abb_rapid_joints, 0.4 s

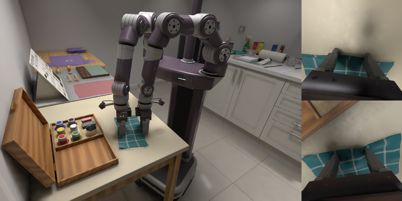R joints -16 47 34 80 -1 19 -122, 446 -80 14, 0 0 -100, -66 -75 0, 70. L joints -33 44 34 90 -3 11 -6, 363 -3 14, 0 1 -100, 66 75 1, 70. Torso joints 762. Base. Camera 909 404 532, -73 -50 -47, -59 80 6
T_ROB_R: MoveAbsJ [-15.9,47.5,33.8,79.6,-0.8,19.2,-122.1], vmax, fine, tool0;
T_ROB_R: g_MoveTo 70.2;
T_ROB_L: MoveAbsJ [-32.7,44.2,34.5,90.4,-2.6,11.0,-6.3], vmax, fine, tool0;
T_ROB_L: g_MoveTo 69.7;
Set_torso [762.4];
Set_base [0.0,0.0,0.0];

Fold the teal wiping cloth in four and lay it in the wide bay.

T_ROB_R: MoveAbsJ [-15.9,48.1,33.8,79.1,-0.7,19.2,-122.3], vmax, fine, tool0;
T_ROB_R: g_MoveTo 64.9;
T_ROB_L: MoveAbsJ [-32.5,45.1,34.2,89.7,-1.2,11.6,-7.9], vmax, fine, tool0;
T_ROB_L: g_MoveTo 61.9;
